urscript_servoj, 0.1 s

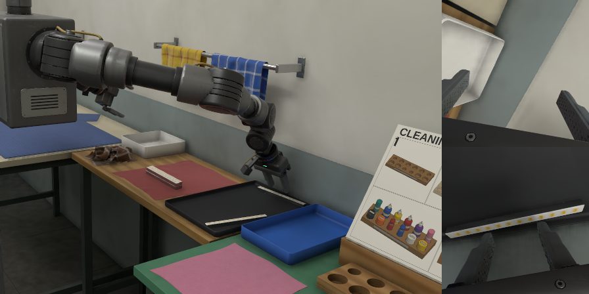R joints 80 42 -105 70 -39 -12 111, 702 -385 48, 50 4 -87, -10 99 -1, 54. L joints 93 61 -121 132 -21 -70 47, 553 347 197, 86 10 -50, 46 23 85, 110. Torso joints 744. Base. Camera -409 -1453 598, 61 75 -27, 78 -62 5
servoj([1.3933, 0.7310, -1.8345, 1.2298, -0.6825, -0.2100, 1.9320]) # right
rq_move(129) # right
servoj([1.6293, 1.0663, -2.1066, 2.2956, -0.3631, -1.2202, 0.8175]) # left
rq_move(0) # left
set_torso([0.744])
set_base([0.000, 0.000, 0.0000])

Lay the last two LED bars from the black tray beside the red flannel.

servoj([1.3825, 0.7182, -1.8316, 1.1976, -0.6688, -0.1937, 1.9207]) # right
set_base([0.000, 0.000, -0.0003])
